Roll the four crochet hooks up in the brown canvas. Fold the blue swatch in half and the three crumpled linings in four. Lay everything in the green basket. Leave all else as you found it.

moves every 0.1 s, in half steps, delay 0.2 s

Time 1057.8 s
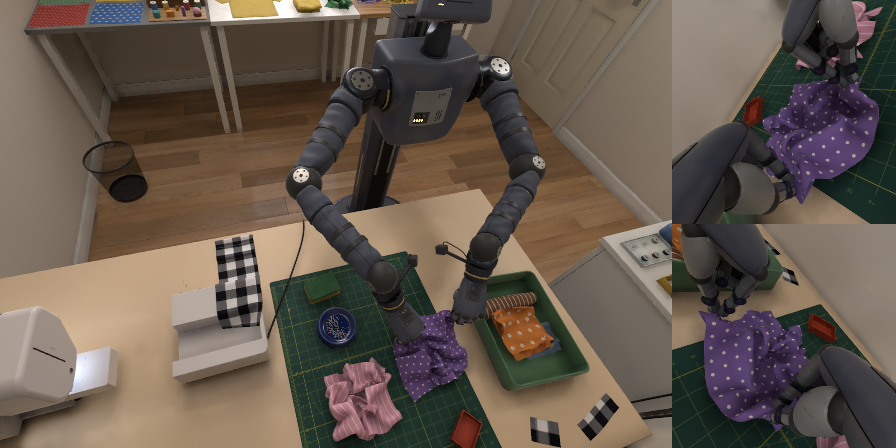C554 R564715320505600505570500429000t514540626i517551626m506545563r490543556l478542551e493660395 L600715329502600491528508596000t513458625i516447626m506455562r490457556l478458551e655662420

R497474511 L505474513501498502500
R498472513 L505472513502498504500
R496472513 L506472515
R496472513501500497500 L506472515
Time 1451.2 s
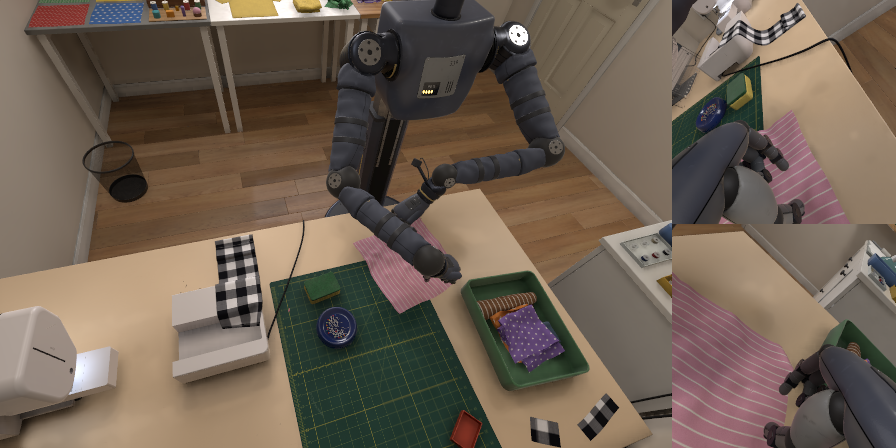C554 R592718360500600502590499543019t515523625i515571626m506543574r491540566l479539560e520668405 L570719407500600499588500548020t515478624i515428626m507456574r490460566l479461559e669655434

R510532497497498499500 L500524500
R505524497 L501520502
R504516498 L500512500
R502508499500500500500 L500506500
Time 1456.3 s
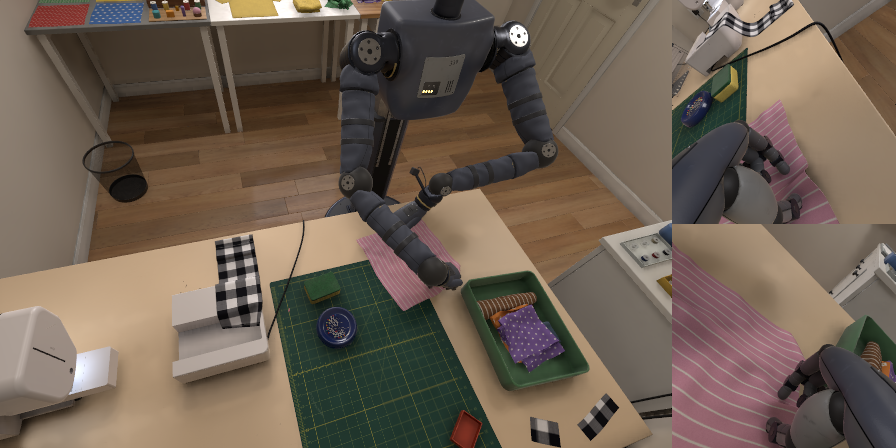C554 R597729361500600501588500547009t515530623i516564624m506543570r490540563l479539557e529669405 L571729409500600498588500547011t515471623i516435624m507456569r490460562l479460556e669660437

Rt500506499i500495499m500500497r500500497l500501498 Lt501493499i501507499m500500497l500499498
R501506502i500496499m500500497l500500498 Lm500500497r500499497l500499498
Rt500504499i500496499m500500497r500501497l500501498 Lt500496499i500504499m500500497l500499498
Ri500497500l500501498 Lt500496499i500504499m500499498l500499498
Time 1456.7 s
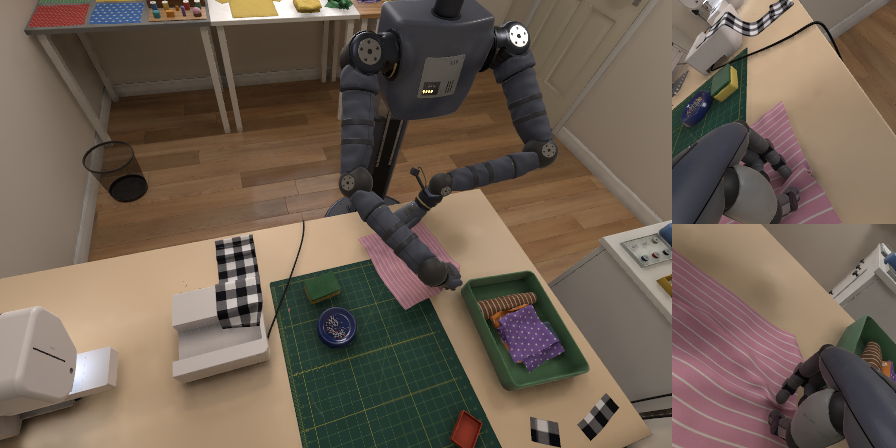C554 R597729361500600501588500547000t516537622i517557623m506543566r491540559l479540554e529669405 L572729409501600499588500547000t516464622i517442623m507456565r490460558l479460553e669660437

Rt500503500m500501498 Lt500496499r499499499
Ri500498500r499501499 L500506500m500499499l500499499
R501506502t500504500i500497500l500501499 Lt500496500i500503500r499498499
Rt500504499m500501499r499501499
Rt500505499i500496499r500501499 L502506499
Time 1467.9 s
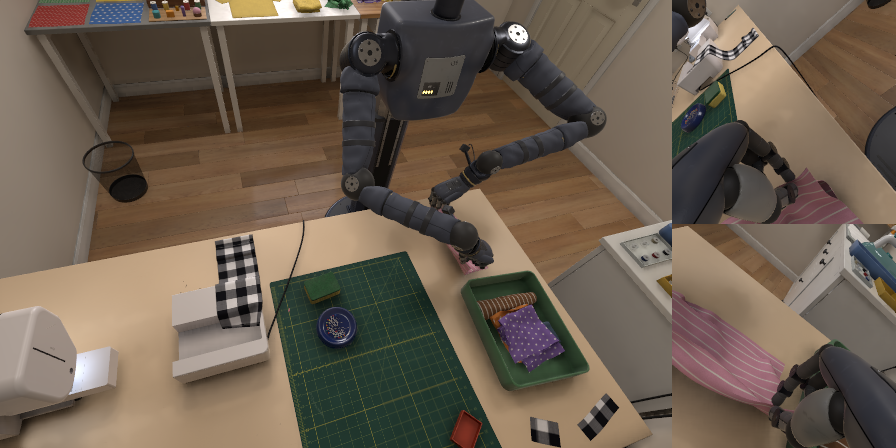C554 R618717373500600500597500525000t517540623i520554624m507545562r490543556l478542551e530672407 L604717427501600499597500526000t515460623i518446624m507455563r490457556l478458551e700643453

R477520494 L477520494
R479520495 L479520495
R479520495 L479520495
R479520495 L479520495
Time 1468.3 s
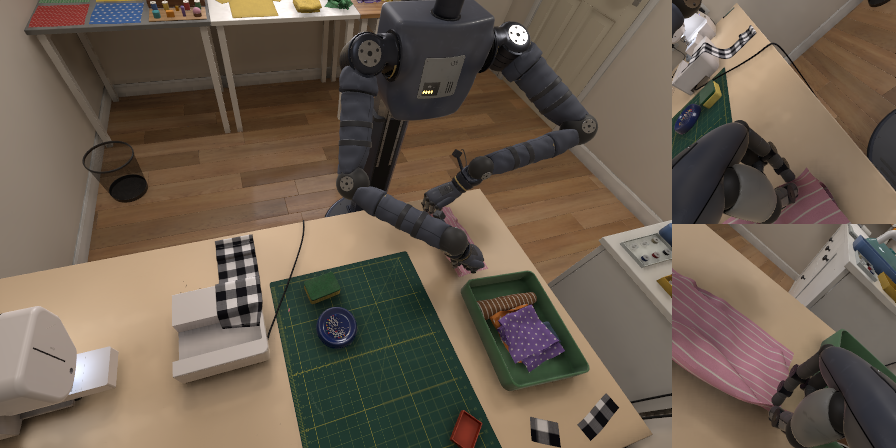C554 R613721372500600500597500525000t517540623i520554624m507545562r490543556l478542551e527673409 L599721425501600499597500526000t515460623i518446624m507455563r490457556l478458551e695648450

R479518495 L479516495
R481516494 L481514494
R484512495 L484514495
R485510497 L487512496
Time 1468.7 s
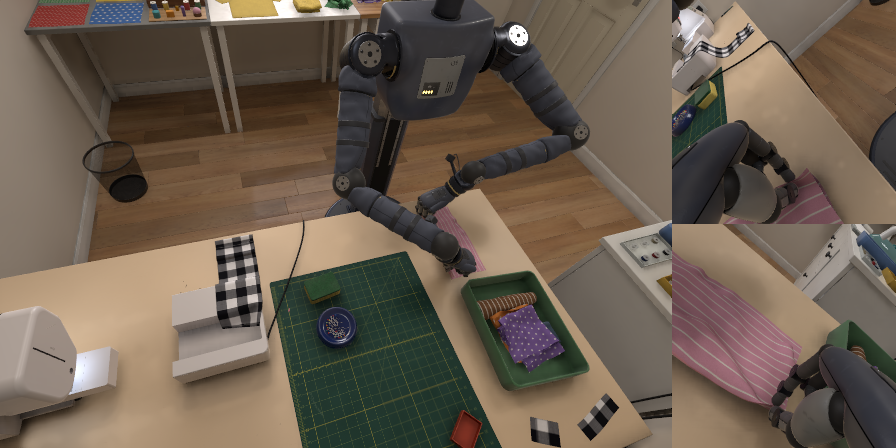C554 R609725371500600500597500525000t517540623i520554624m507545562r490543556l478542551e524674410 L595725424501600499597500526000t515460623i518446624m507455563r490457556l478458551e691652448

R485508497 L487508496
R487508498 L487506498
R489506497 L489506497
R492504497 L490504498
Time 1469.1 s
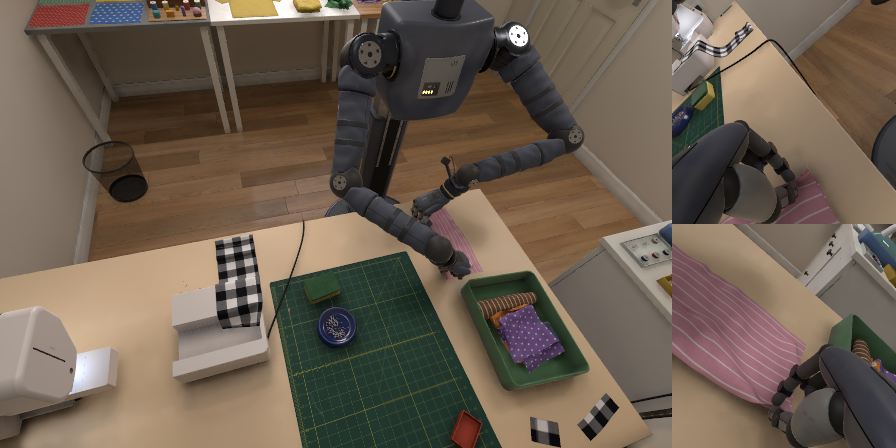C554 R606727370500600500597500525000t517540623i520554624m507545562r490543556l478542551e523674410 L592727423501600499597500526000t515460623i518446624m507455563r490457556l478458551e689653448

R495502498
R498500501
L500500500
hold
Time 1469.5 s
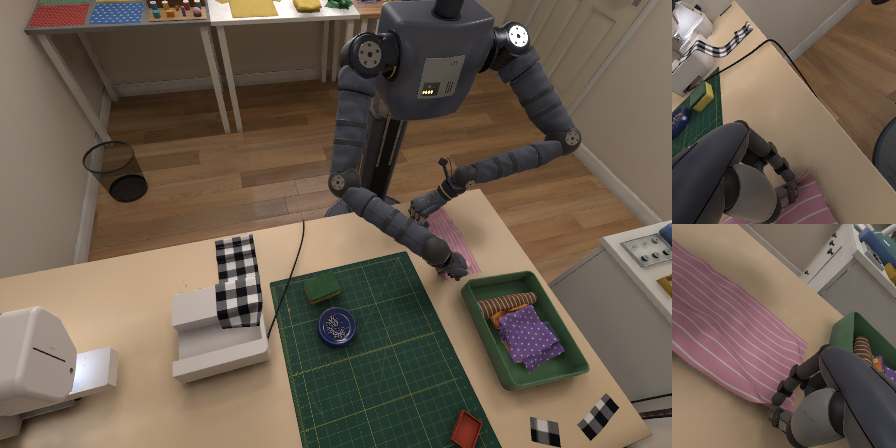C554 R604728370500600500597500525000t517540623i520554624m507545562r490543556l478542551e522674410 L591728423501600499597500526000t515460623i518446624m507455563r490457556l478458551e687655447

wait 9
Rt500509497i498490496m500500503r500499502l500499501 Lt501490496i500509496m499501502r500500502l500501501
Rt499495500i497504500m500499506r500499503l500499503 Lt500504500i498495500m499501506r500501504l501501503
Rt499486501i496514501m500497509r500498508l501497506 Lt500514501i497486501m500503509r500501506l501503506
Rt500484501i497516501m500499506r500499505l501498507 Lt500516501i497484501m500500509r500501504l501502507
Lt500513501i498488501
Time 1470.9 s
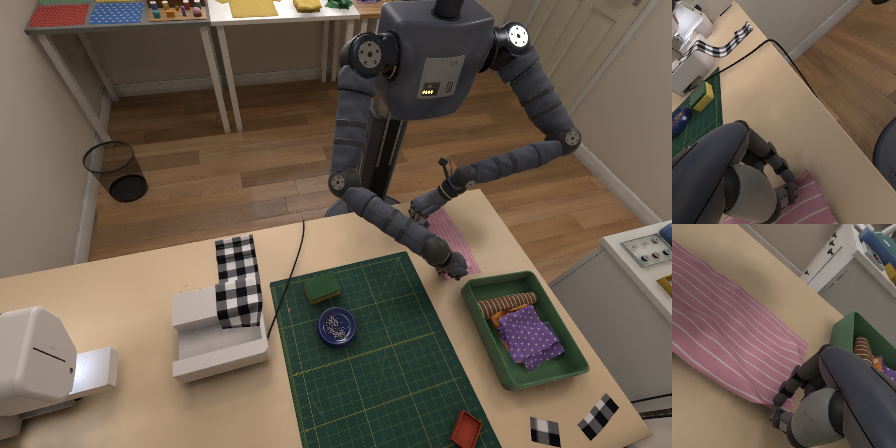C554 R604728370500600500597500525000t515539623i518554624m507544565r490542557l478541552e522674410 L591728423501600499597500526000t515461623i517446624m506456565r490458558l478459552e687655447

Rt500495501i499504501m500500502r500500502 Lt500505501m500500502r500500502
Rm500500502r500500502l500500501 Lt500501500m500500501
Ri500499500m500500502r500500502l500500501 Lr500500502l500500501
Rm500501502r500500502 Lr500500502
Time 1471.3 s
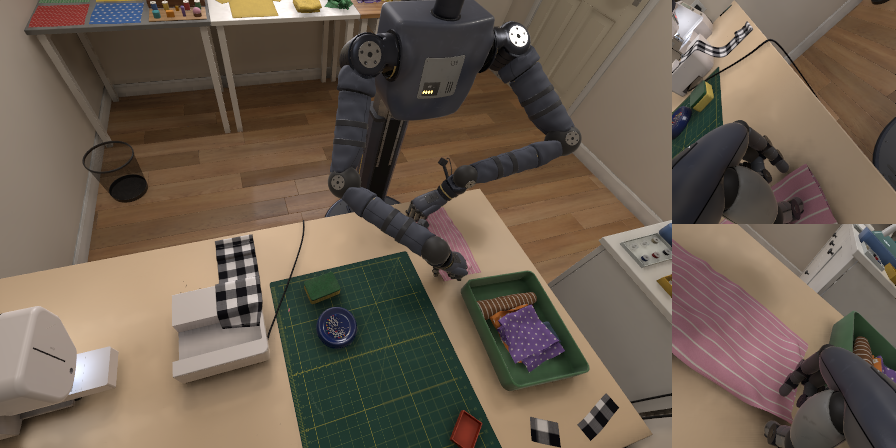C554 R604728370500600500597500525017t515524624i515570626m507543572r490541564l479539559e522674410 L591728423501600499597500526017t515476624i515430625m506457574r490459563l479461559e687655447

hold
Rr500499501
Lr500501501
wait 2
R500496500 L500496500e499490494
R500490500 L500490500e501488493
R500482500 L500482500
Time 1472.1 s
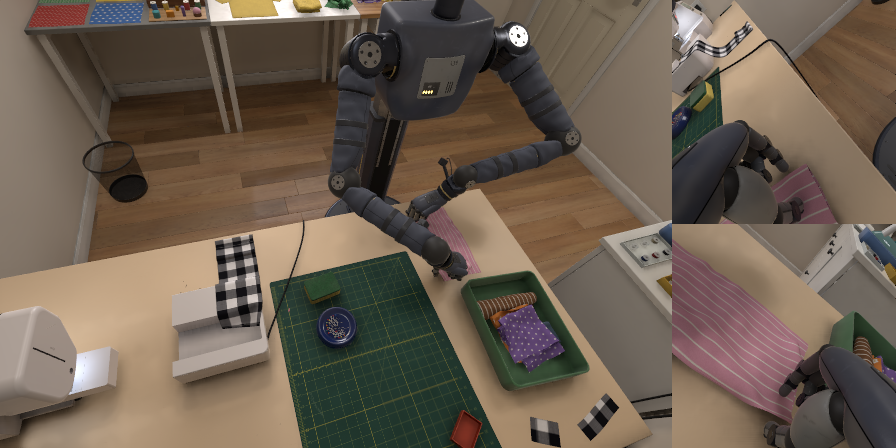C554 R604728370500600500597500525017t515524625i515569625m507543574r490540566l479539560e522674410 L591727423501600499597500526017t515476624i515430625m506457574r490460566l478461560e687654446

R498476501 L500478500
R499470498 L500470500
R501470502 L501468502
R510476506 L513474502
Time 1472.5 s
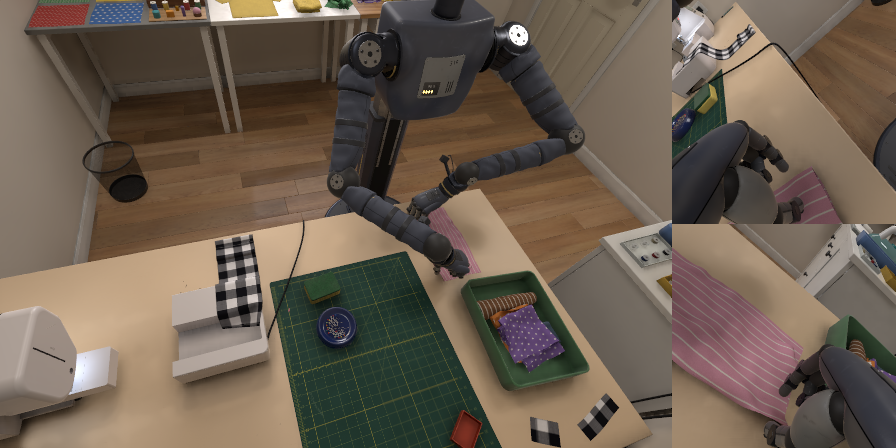C554 R604723370500600500597500525017t515524625i515569625m507543574r490540566l479539560e520673409 L591723423500600499597500526017t515476624i515430625m506457574r490460566l478461560e688651445

R522484511 L523484501
R529490517 L530490502
R530494518 L535496502
R532496517 L536498504
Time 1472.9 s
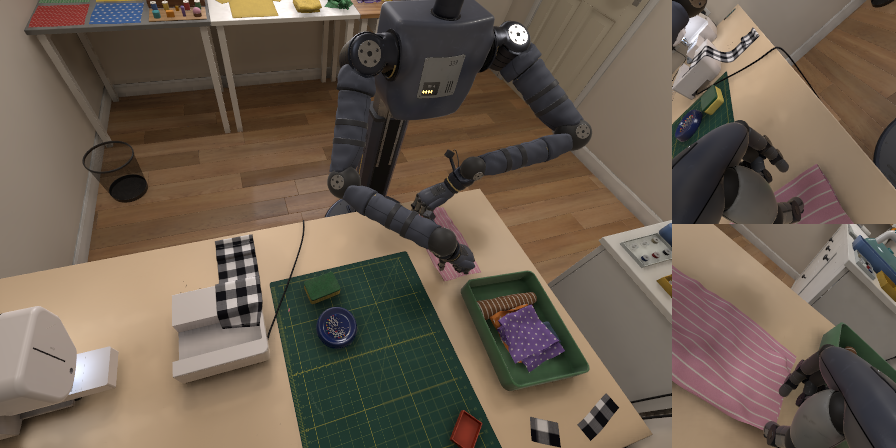C554 R608719372500600500597500525017t515524625i515569625m507543574r490540566l479539560e522672409 L595719423500600499597500526017t515476624i515430625m506457574r490460566l478461560e692648447

R532498517 L533498503
R532500517 L535498502
R532500517 L535500502
R532502517 L535502502
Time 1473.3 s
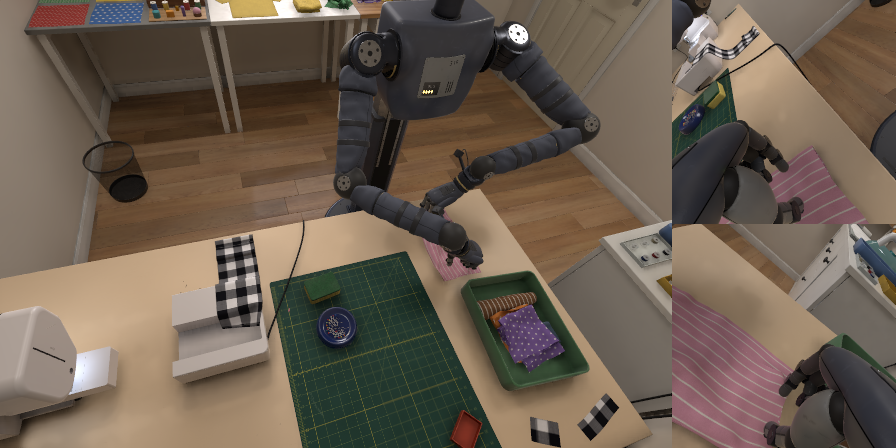C554 R615719375500600500597500525017t515524625i515569625m507543574r490540566l479539560e527673409 L602718424501600499597500526017t515476624i515430625m506457574r490460566l478461560e698644451

R531504516 L534504505
R531506516 L533506503
R528508515 L533508503
R525508514 L530510502
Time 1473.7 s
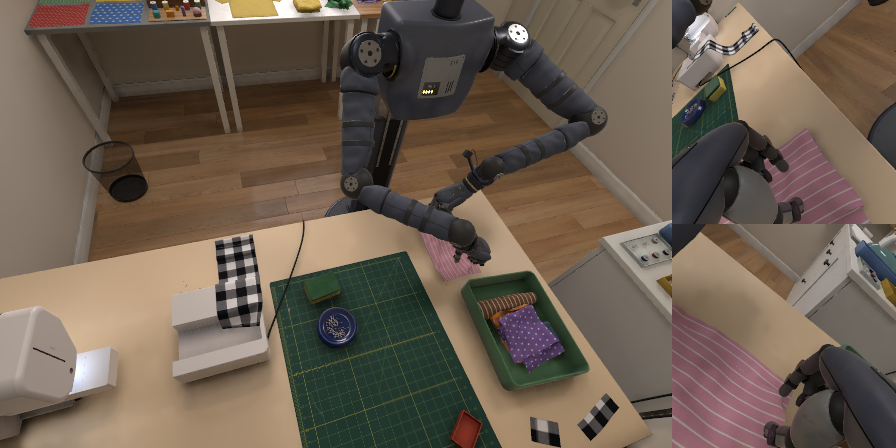C554 R621719378500600500597500525017t515524625i515569625m507543574r490540566l479539560e530674410 L609719424500600499597500526017t515476624i515430625m506457574r490460566l478461560e701641454

R522508511 L525508500
R516506510 L518506500
R510506506 L512506501
hold
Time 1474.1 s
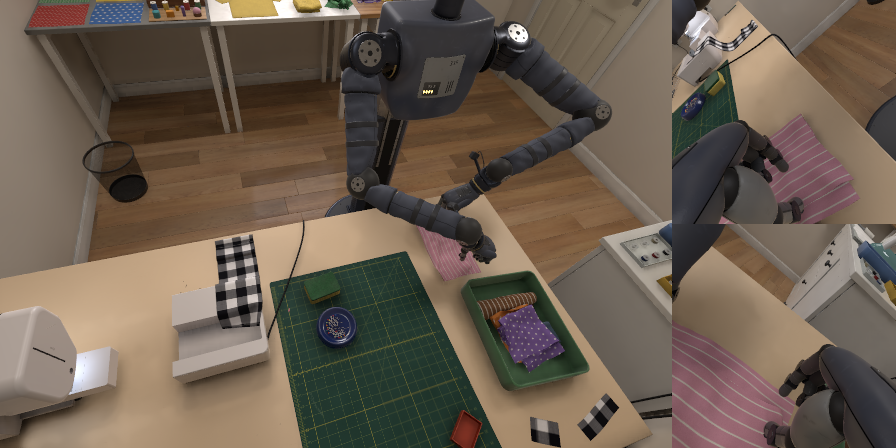C554 R626721381500600500597500525017t515524625i515569625m507543574r490540566l479539560e535674411 L615721425500600498597500526017t515476624i515430625m506457574r490460566l478461560e705639458

hold
hold
R502502499 L498502501
R502506499 L498508501
R503512496 L498514501
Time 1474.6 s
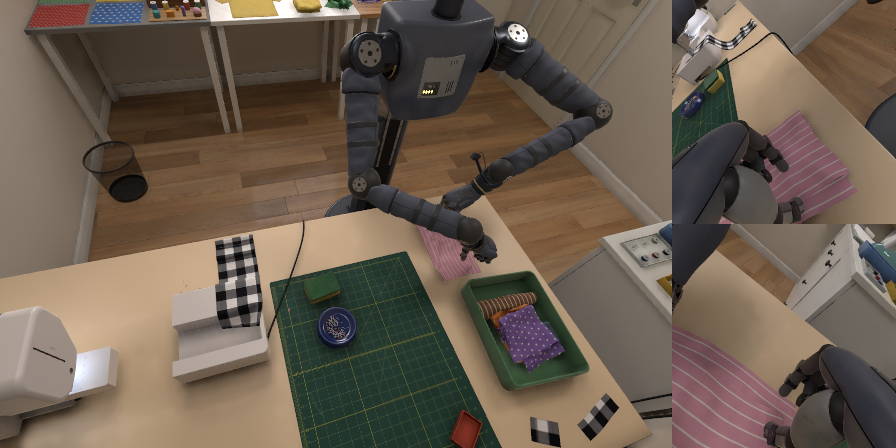C554 R627722381500600500597500525017t515524625i515569625m507543574r490540566l479539560e536674411 L616721425501600499597500526017t515476624i515430625m506457574r490460566l478461560e705639458

R503518496 L497518504
R504518495 L496520505
R505518497 L497518504
R504514498 L496514502
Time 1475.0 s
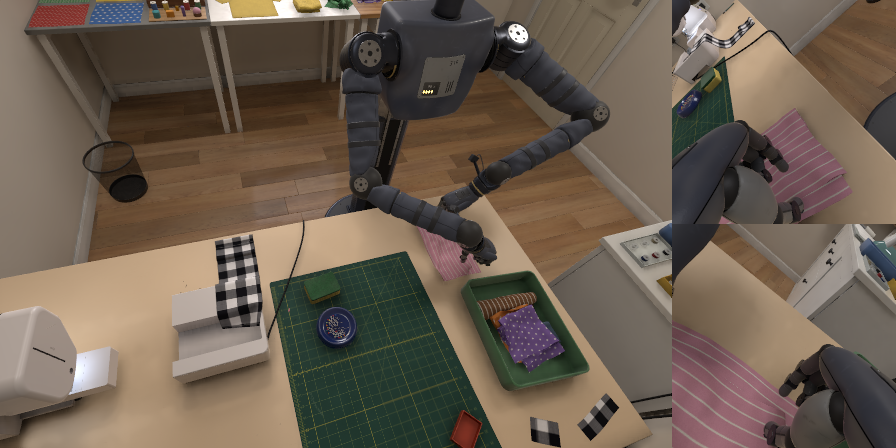C554 R628724381500600500597500525017t515524625i515569625m507543574r490540566l479539560e537674411 L615724425501600499597500526017t515476624i515430625m506457574r490460566l478461560e704640458

R502510499 L498510501
hold
L500502500
hold
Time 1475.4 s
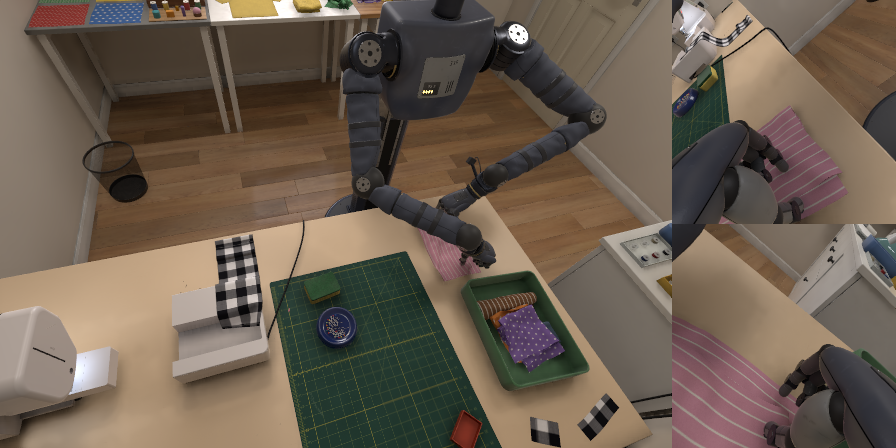C554 R628727380500600500597500525017t515524625i515569625m507543574r490540566l479539560e538675412 L615727426500600499597500526017t515476624i515430625m506457574r490460566l478461560e703642458

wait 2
R500506500 L500506500
R500510500 L500514500
L500514500
L501510502t500496500i500503500
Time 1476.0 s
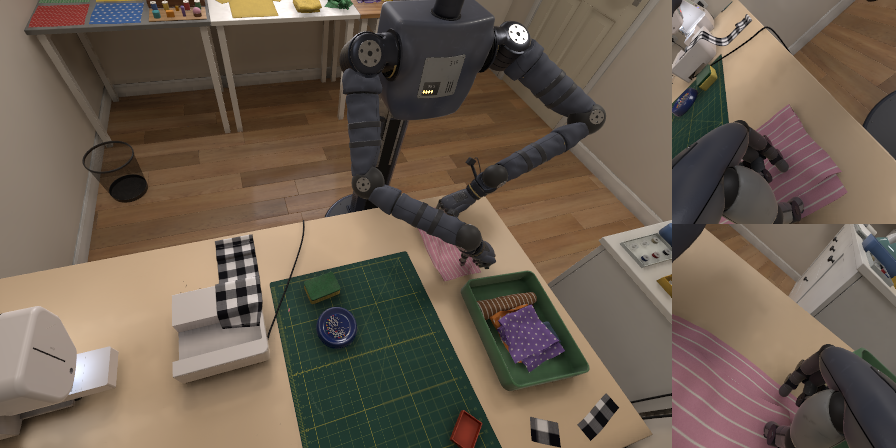C554 R629728380500600500597500525017t515524625i515569625m507543574r490540566l479539560e539675412 L615729425500600499597500526017t515476624i515430625m506457574r490460566l478461560e703643458

R499502498 Lt501490498i502508499m500500497r500500498l501499498
R499504498 L503508501t501484496i502513497r500500497
Lt501487497m500500497l501499497
L504506503t500496499i500505499m500500497r500500497
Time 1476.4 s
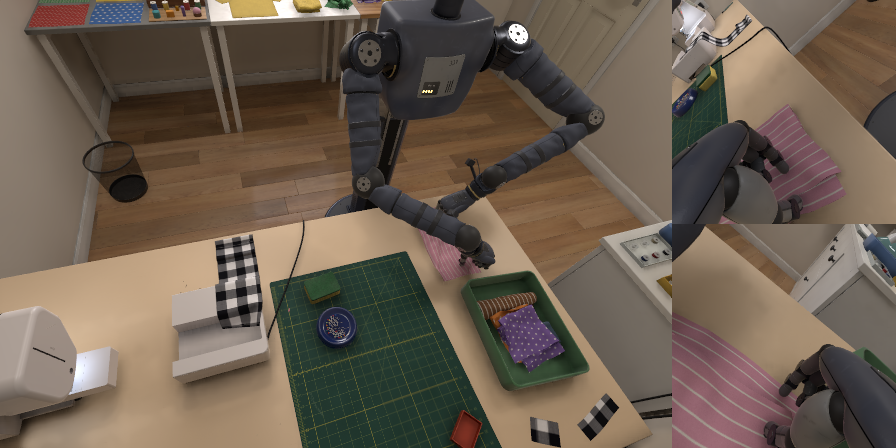C554 R628728380500600500597500525017t515524625i515569625m507543574r490540566l479539560e539675412 L615729425500600498597501526006t516468623i516437624m507457572r490460564l479460558e703643458

Lt500503501i500498501m500500497r500500497l500500498
Rt499500500 Lt499505502i499496502m500500497l500500498
Li499496502m500500497r500499497l500500498
Rt499504500i500497500 Lt500502501m500499499r500499499
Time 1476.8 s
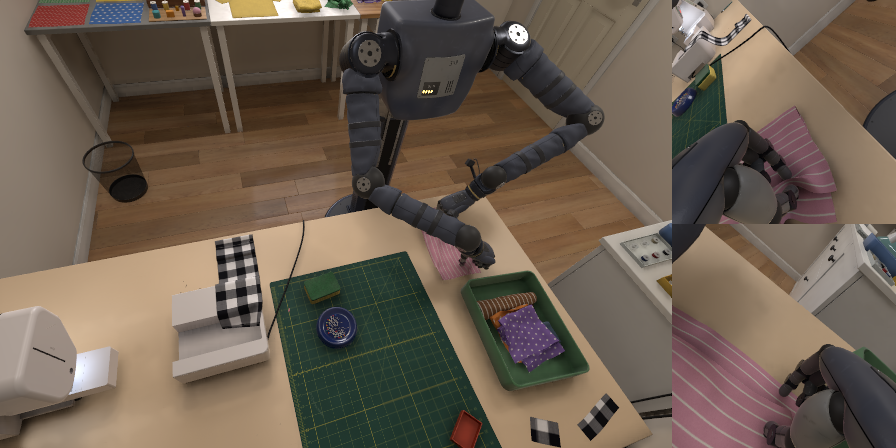C554 R628728380500600500597500525017t515524625i515569625m507543574r490540566l479539560e539675412 L615729426500600498597500526000t516464622i516442622m507457569r490460561l479460556e703644458

R502502499t500506500i500495500 Lt500497499i500502500m500499499r500499499
L503504501m500499498r500499498l500499498
R503504501t500506500i500495500 L504504500t500497500i500501501
R503504501t500503499i500498499 L505504502t500500501i500499501m500500498
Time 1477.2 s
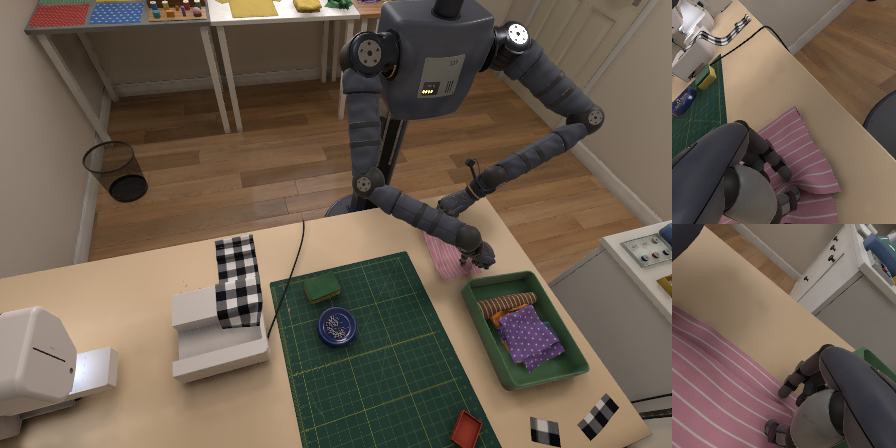C554 R629728380500600500597500525012t515527625i515566625m507543574r490540566l479539560e539675412 L615729426500600498597500526000t515464622i516442623m507456567r490459560l479460554e703644458

R504504503t500507498i501493498m500500499r500500498l500501498 L505504502t500501501
Rt500502500i500499500m499500500r500501500l501500500 L507506501m500500501r500500501l501500501
R504502500t500505499i500496500m500500499r500500499l501500499 L507506501t500502501i500498501m500500503r500500502
R504502500t501508498i501494498m500500497r500500497l500500498 Lm500501504r500501503l501501502
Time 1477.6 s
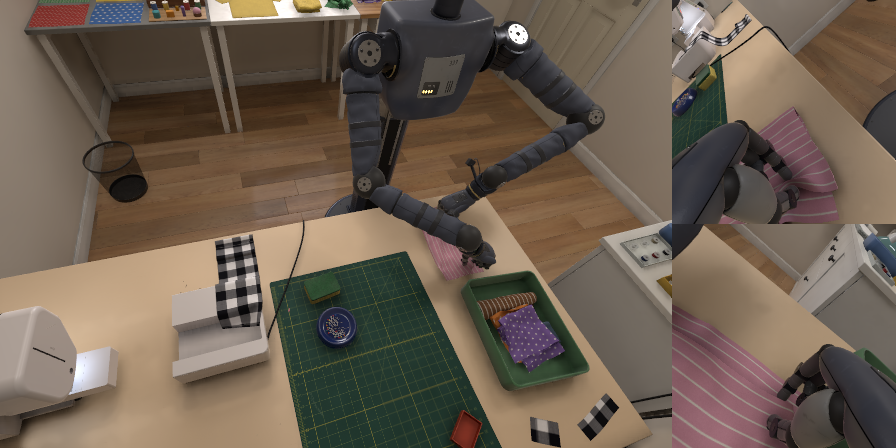C554 R629729381500600500597500525004t515533624i516560624m507544573r490540565l479539559e540675412 L615729426500600498597500526000t515464623i516442624m507456565r490458558l478459553e703643458

R504504500t501510497i502490497r500500497l501500497 L505504502t500502501i499498501r500501503l500501502
Ri501493498m500500497r500500497 Lm499500503r500501503l500501503
R503502501m500500497r500500497l501501498 Lm499500503
R503504501m500500497l500500498 L503506501r500500502
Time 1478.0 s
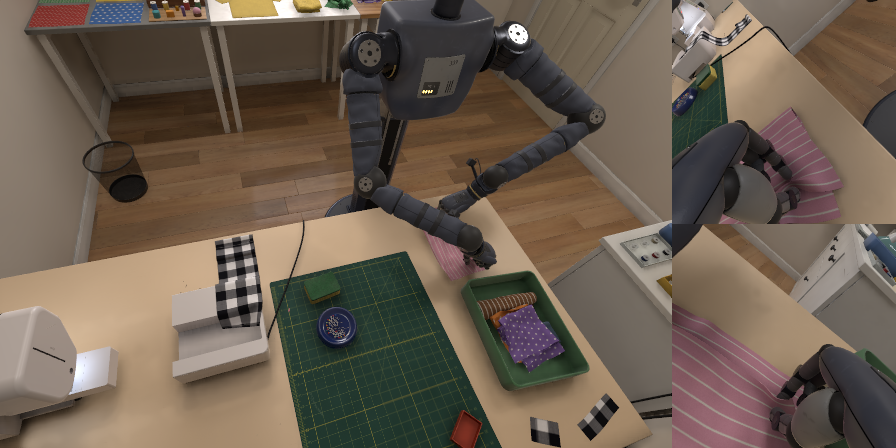C554 R630729381500600500597500525000t516539622i517554623m507544570r490540562l479539556e540675412 L616729426500600498597500526002t515465624i516440625m507457569r490459561l479460555e704643459

R503504501t500502500i500499500m500500497r500500497l500500498 Lm500500502l500500501
Rt500500501i500501501m500500497r500501497l500500498 L503504501t500501500
Rt500499501i500502501r500501498 Lm500500501r500500501l500500501
Rm500500499r499502500l500501500 Lm500500501
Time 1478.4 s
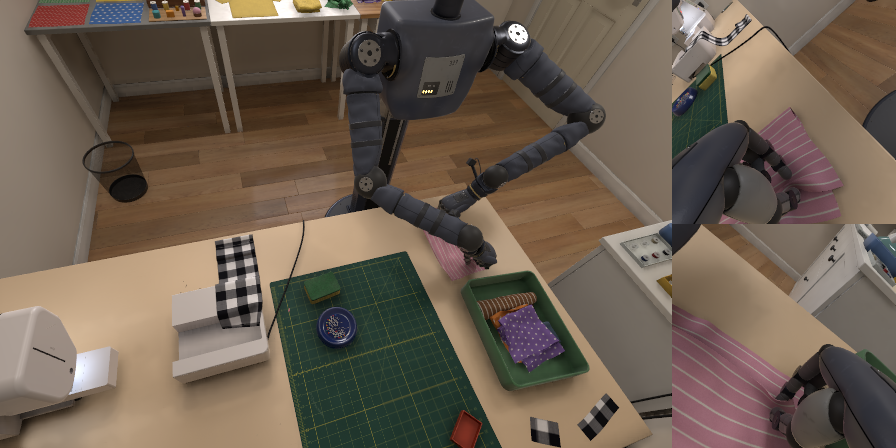C554 R630729381500600500597500525000t516539623i517554624m507544567r490540559l479539554e541675412 L616729426500600498597500526002t515466624i516440625m506457571r490459563l478460557e704643459

Ri499502501m500500502r499501502l500501501
Rt499498501m500500503r500500503l500500502 Lm500500501r500500501
Ri499502501m500500503r500499503l500499502
R500504500i500501500r500500502l500500502
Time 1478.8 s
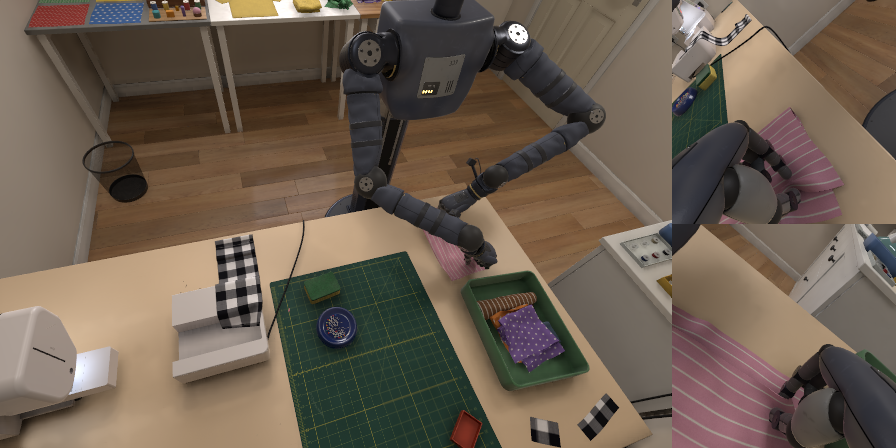C554 R630729381500600500597500525000t516538623i516556625m507544567r490542559l478540554e541675412 L616729426500600498597500526003t515466624i516440625m506457572r490459564l478460558e704643459

R500498500t499495501i499504501m500500502r500500502l500500502 L503498501t500503501i500497501l501501501
R500490500t499489501i499510501m500500502r500500502 L503488501t500508501i500492501m500500501r500500501
R500474500t500485500i499514500m499501503r500500502l500500502 L500474500t500511500i500489500m500500502l500500501
R500458500t500487500m499500502r500500502 L498460501t500510500i499491500r500500501l500500501
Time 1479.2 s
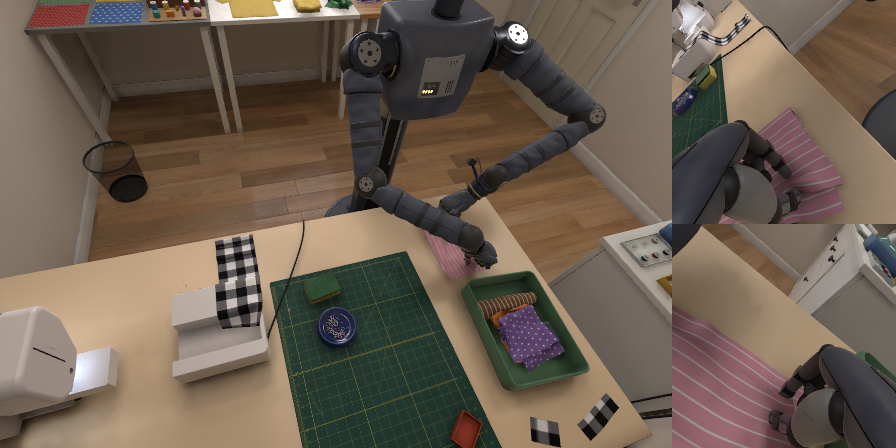C554 R630728381500600500597500525003t515534624i515561626m507544570r490541563l478540557e540675412 L616728426500600499597500526007t515469625i516437625m506457573r490459565l479461559e704642459

R497454499500506500500i500507500m500500502r500500502 L500456500502496499500
R496458500503512501500t500497500i500503500m500500502l501500501 L502460499503490501500
R488466499504518500500m500500502 L506470499504482503500i500499500
R481474499504520500500r500499501 L511478499505478504500
